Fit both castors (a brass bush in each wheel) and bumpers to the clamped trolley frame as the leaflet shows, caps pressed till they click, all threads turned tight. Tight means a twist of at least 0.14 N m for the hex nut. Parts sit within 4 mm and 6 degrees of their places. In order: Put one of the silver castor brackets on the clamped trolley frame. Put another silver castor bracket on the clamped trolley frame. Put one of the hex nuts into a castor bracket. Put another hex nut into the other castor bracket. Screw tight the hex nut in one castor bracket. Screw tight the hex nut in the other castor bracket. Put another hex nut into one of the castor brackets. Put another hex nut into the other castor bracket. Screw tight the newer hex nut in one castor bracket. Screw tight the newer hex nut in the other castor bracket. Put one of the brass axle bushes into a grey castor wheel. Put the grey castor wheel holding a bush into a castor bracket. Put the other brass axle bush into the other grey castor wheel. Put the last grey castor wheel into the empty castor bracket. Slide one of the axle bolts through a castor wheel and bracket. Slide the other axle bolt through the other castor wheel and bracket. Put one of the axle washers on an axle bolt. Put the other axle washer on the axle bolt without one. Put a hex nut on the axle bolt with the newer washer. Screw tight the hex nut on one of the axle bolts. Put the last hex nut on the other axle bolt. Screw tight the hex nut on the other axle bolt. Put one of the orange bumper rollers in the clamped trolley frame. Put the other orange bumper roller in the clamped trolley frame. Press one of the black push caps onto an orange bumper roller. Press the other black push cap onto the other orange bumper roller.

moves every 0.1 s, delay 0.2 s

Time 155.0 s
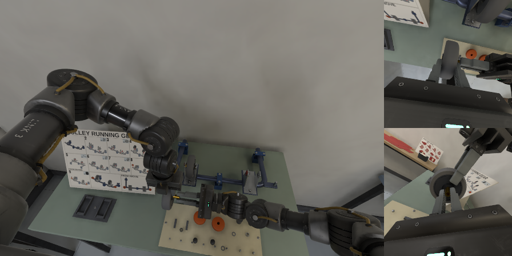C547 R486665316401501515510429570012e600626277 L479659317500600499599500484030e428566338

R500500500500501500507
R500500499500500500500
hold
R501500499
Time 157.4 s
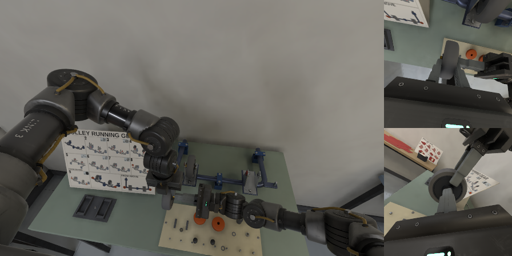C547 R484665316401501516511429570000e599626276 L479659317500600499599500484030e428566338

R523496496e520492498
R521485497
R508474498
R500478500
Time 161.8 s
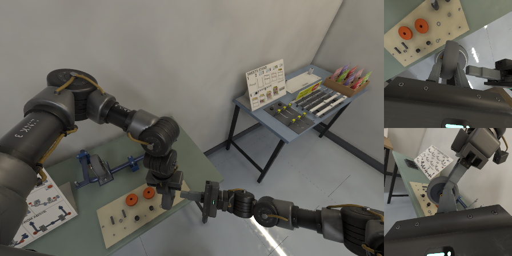C547 R490657315401500516511429570000e606622284 L478659317500600500599500484030e425566341

B565505572
B559504565
B553503557
B543502546
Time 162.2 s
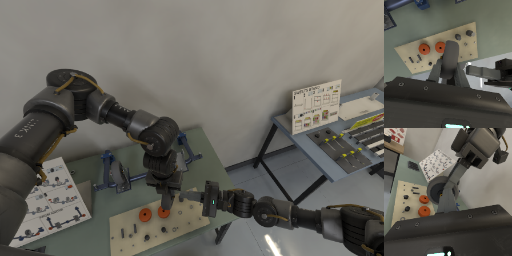C547 R490657315401500516511429570000e606622282 L478659317500600499599500484030e425566339

B533502536
L501498497 B522501524
R501498496 B511501510
R502498497
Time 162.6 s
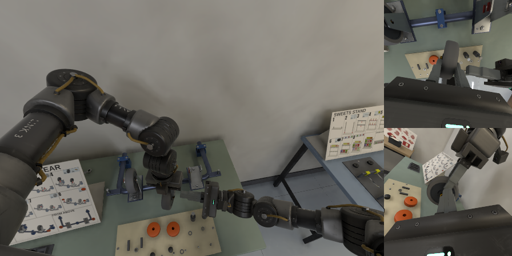C547 R490657314401501515511430570000e607622277 L479659316500600499599500484030e427566338

L502498497
R501499498
hold
hold
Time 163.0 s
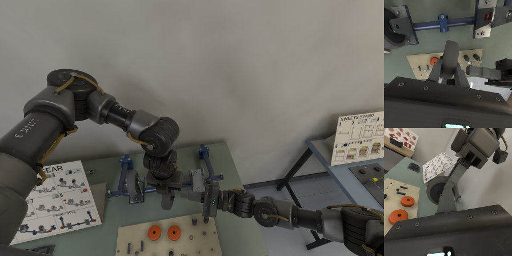C547 R490657315401500516511429570000e607622277 L479659317500600500599500484030e428566339

L499499501
hold
hold
hold
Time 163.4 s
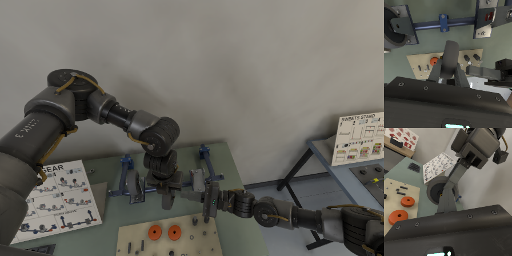C547 R491657315401501516511429570000e608622276 L479659317500600499599500484030e428566338

hold
R513501498498500497500 L508495507500499500500e509489502 B500500500
R529503494495500492500 L518489514500498500500e519480503
R548506490490501483500 L530480523500495500500e526474503
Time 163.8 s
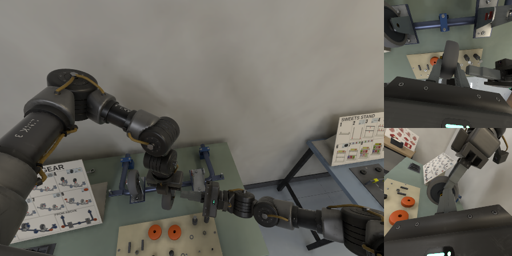C547 R491657315401501516511429570000e609621277 L479659317500600499599500484030e429565339

R560508487486502475500 L537474527500492500500e528474503
R567509486483503469500 L540470530501489500500
R568510485481505466500 L539471531501488500500
R566509486481506465500e533444504 L539475532501486500500e534477497
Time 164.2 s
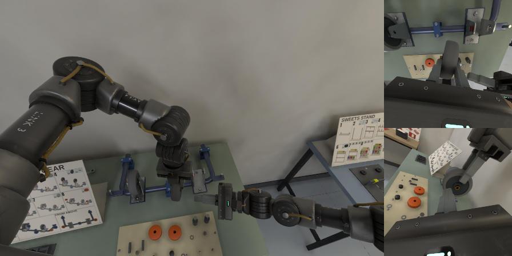C547 R509659311405528516496440580000e627606275 L490651326500600499600500492030e439555340

R566510485482508464500e523447508 L538483531500485500500e537480495
R569509486483509463500e514450513 L530499523501488500500e531493495
R571509485485511463500e507457516 L518514513501493500500e520508498
R571507486486512463500e499462521 L506515505501497500500
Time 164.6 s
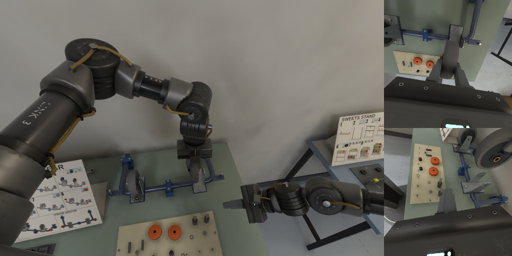C547 R536663305430570511482467593000e639586276 L506643338499600499599501511030e453549338

R572506485488513463500e493465524 L500507502
R572503486490513464500e489469525
R571502486492512468500e489475520
R561502488495508477500
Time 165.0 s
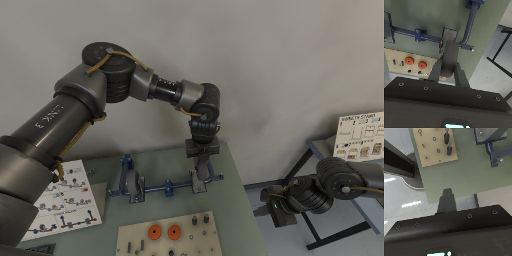C547 R564666299472596505489492599000e638573283 L509648341499600500599501516030e455551338

R546502491497504486500
R527501494
hold
hold
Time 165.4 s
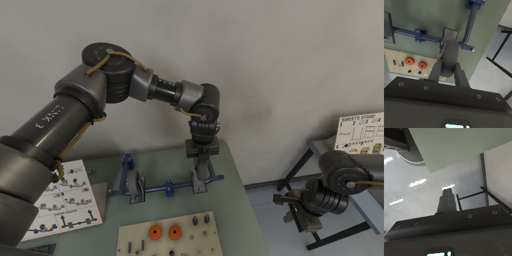C547 R585667295499600501497499600000e639568283 L509648341499600500599501516030e455551338

R498500500
hold
R500500500500501500500
L500499500
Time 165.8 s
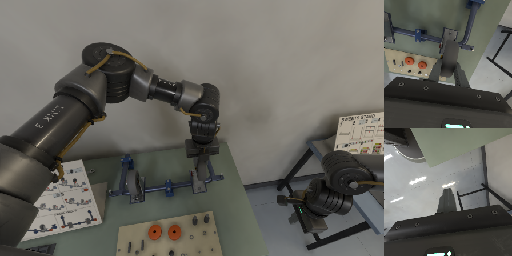C547 R587667295500600500497500600000e639568283 L509648341499600500599501516030e455551338

L499499504
L496501508
L495507509
L496513507
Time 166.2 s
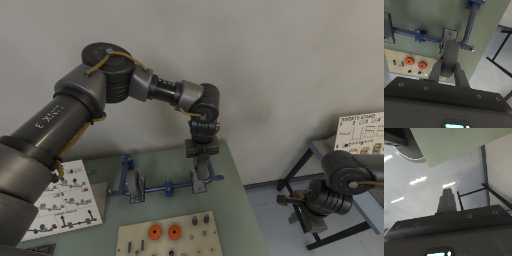C547 R586667295500600500498500600000e639568283 L508648342499600500599501516030e454552338

L498517504
L500518501
L501515500
R500500499 L500511499
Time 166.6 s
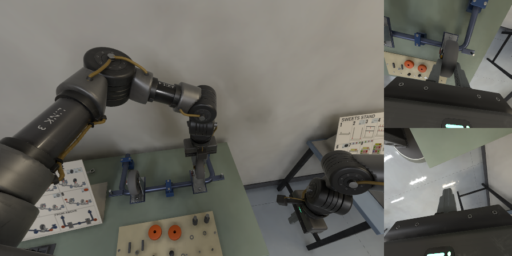C547 R586667295500600500498500600000e639568283 L507653344499600500599501516030e455556338

L499507499
L499504499
L500503500
L500503500
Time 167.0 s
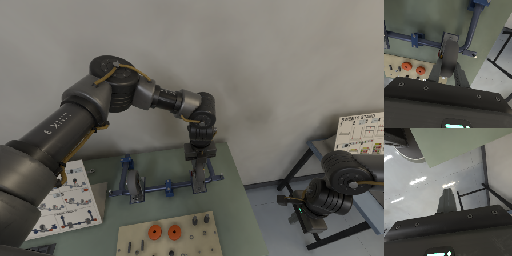C547 R586667295500600500498500600000e639568283 L507658344499600500599501516030e455559338

L500504500
L500503500
hold
hold
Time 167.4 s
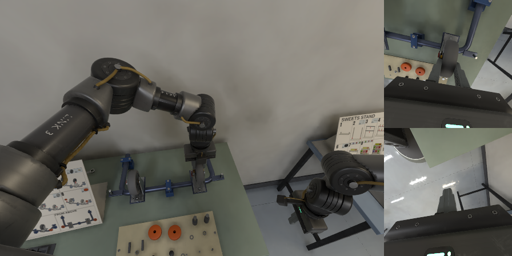C547 R586667295500600500498500600000e639568283 L507659344499600500599501516030e455560338

L500499499
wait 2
L500503500
L500507500
L500510500
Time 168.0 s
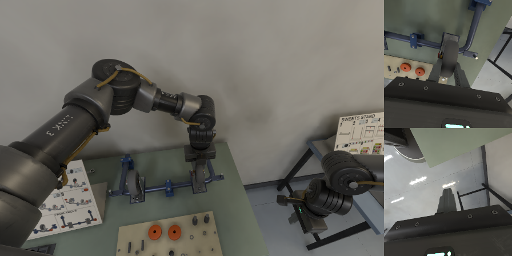C547 R586667295500600500498500600000e639568283 L507660344499600500599501516030e455560338

L500509500
L500507499
L500505499
hold
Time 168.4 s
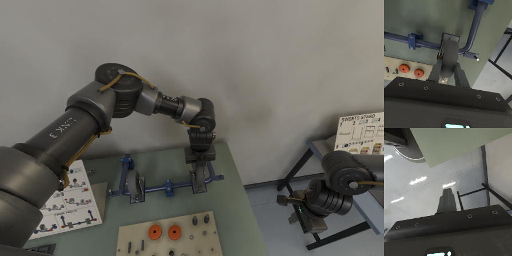C547 R586667295500600500498500600000e639568283 L507664344499600500599501516030e456563337

hold
hold
L499501500499500500516
hold
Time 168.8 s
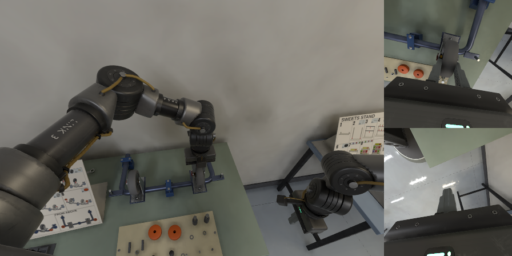C547 R586667295500600500498500600000e639568283 L507665344499600500599501516030e456564337

hold
L500500500
hold
hold
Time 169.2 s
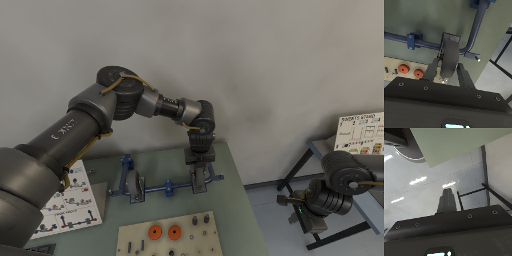C547 R586667295500600500498500600000e639568283 L507665344499600499599501516046e456564337

L500496500
L500490500
L500476498500497498500
L500460493499493496500
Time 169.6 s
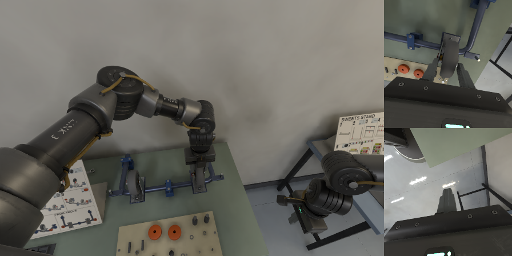C547 R586667295500600500498500600000e639568283 L507664344499600499599501516046e456563337

L499456481495484491500e465477506
L498466465490473484500e444494505
L497486451485464480480e433519502
L497503445481461479500
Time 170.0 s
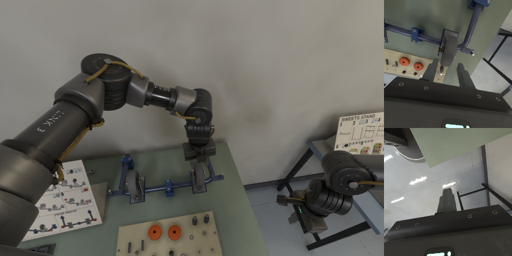C547 R586666295500600500498500600000e639568283 L507649340508600496595494530046e443556339

L497521444478463480500
L498533446476466481500
L498545452477470484500
L498552460478475487500
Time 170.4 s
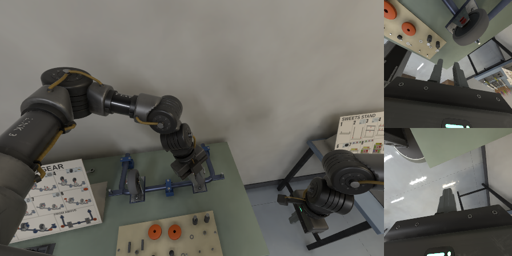C547 R587666295500600500498500600000e639567283 L507651319539591485565484574026e419575335

L498552471483482491500e472556466
L499547482489489494500e486539474
L499534491e495524483
L500517496498498499500e498512492
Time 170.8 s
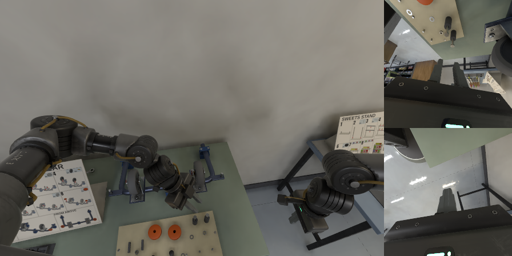C547 R587666295500600500498500600000e639568283 L506671305558578477538498592026e407597323

L500505499
hold
hold
L499506500501500500500
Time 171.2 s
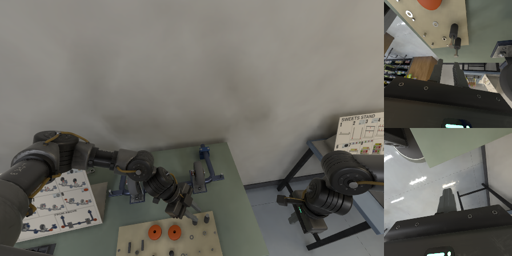C547 R586667295500600500498500600000e639568283 L506677304560576477535501594026e406601321

L499513500
L499521500
L499523501
L499520500
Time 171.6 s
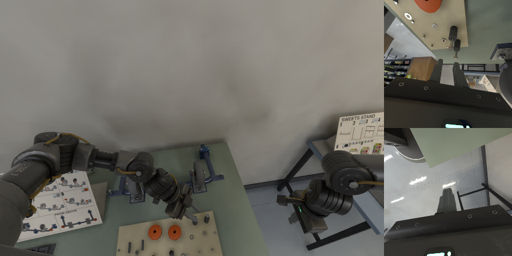C547 R586667295500600500498500600000e639568283 L505681304560577477535500593026e407603320

L500512500
L500506500
hold
hold
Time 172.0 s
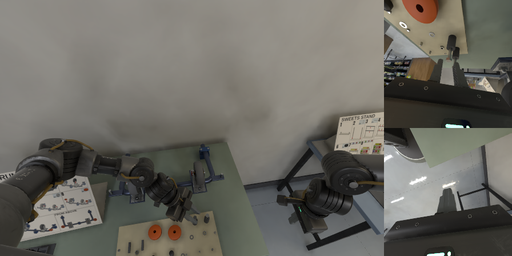C547 R586667295500600500498500600000e639568283 L505687304560577477536500593026e408606318

L500500500500500500474
hold
hold
hold
hold
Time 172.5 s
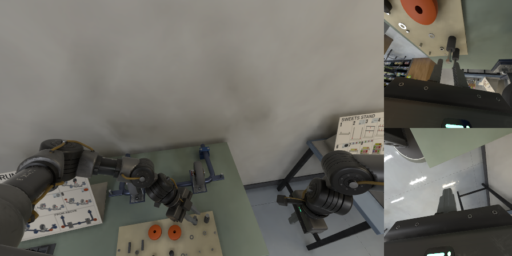C547 R586667295500600500498500600000e639568283 L505688304560577477536500593013e408606318

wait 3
L499493500
L499484500
L500468500
L500457500502502499500e492476512
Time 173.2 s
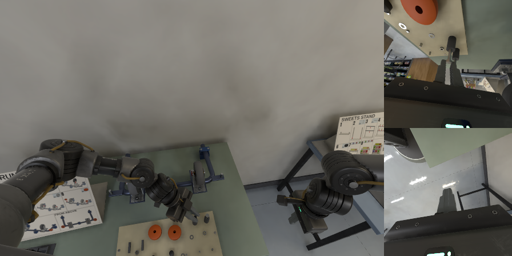C547 R586667295500600500498500600000e639568283 L505686304560577477535500594012e407605319

L497455504510512495500e488471513
L493462508519523490500e484473508
L486475514526531485500e478477502
L481485519529534483500e475482497
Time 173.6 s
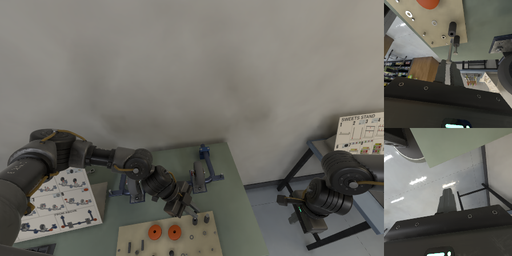C547 R586667295500600500498500600000e639568283 L504671305561576478544490589012e402595323

L476494524531534483500e474485494
L474496528533534483500
L472498530534533483500
L471499531534532484500
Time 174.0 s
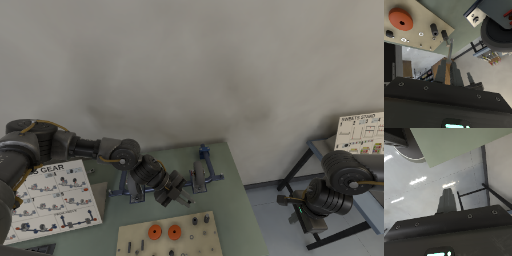C547 R586666295500600500498500600000e639568283 L497665313567571478570449550012e393589321

L471500531535531484500
L472500531536531484500
L474501530537530484500
L478503528537529484500e496491501
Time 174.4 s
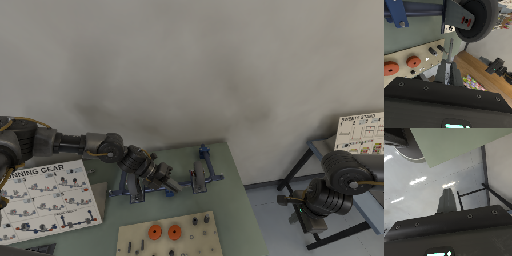C547 R586667295500600500498500600000e639568283 L486665325573565479564424488012e385584319

L483506526538529484500e502495503
L491510523537527485500
L501516516529520489500
L508519509518512493500
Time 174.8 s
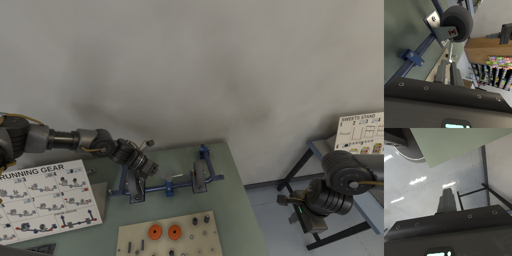C547 R587667295500600500498500600000e639568283 L478666336579558480531434431012e386582319

L508513503509505497500
L504505501
L500500500501500500500
hold
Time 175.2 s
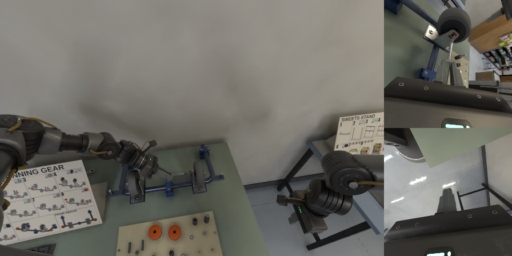C547 R586667295500600500498500600000e639568283 L479672339581556481514450414012e389586320

L500500500
L503501500
L508503500499501500500
L510503500
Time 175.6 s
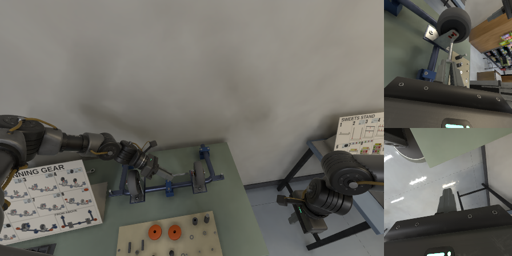C547 R586667295500600500498500600000e639568283 L480672339581556481514451414012e390586321

L509501500
L506500500
L504500500
L503500500
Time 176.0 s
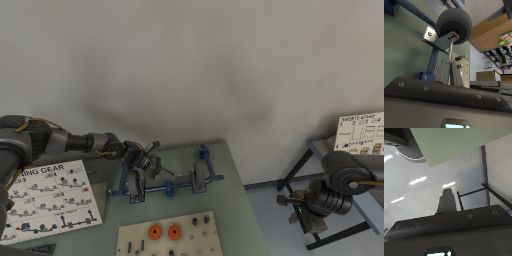C547 R586667295500600500498500600000e639568283 L483673339581556480513450414012e392587322

L503500501
L504499501
L504500501
hold
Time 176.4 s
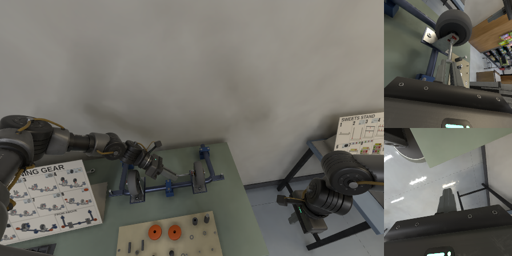C547 R586667295500600500498500600000e639568283 L484673340581556480513450414012e394588322

L501500500
hold
hold
hold
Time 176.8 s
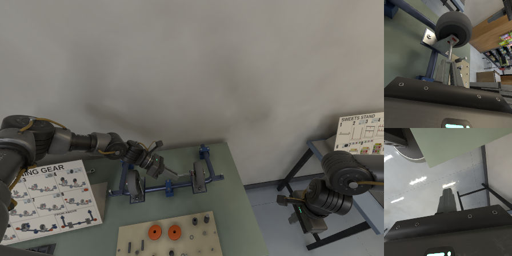C547 R586667295500600500498500600000e639568283 L485673340581556480513450415012e394588322

L503500500
L508500501
L513500502
L516500503
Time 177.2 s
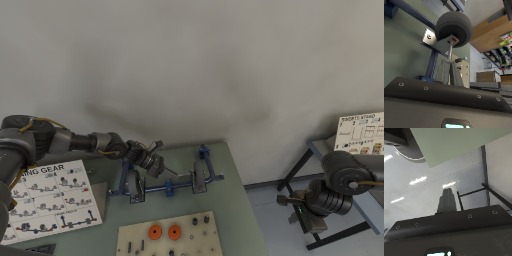C547 R586667295500600500498500600000e639568283 L486673340581556480513450414012e395588323

L518500502
L518500502
L516500502
L513501502
